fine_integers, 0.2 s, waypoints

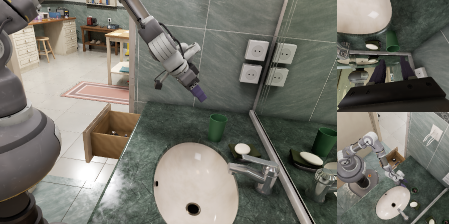R 605 -195 383, 64 -22 -73, 32 95 0, 40. Camera 44 -680 677, 59 67 -45, 78 -62 9
60522,-19509,38320,3904,23676,-1500,4001

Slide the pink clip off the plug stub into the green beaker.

59675,-19269,38925,4023,24188,-1477,4001
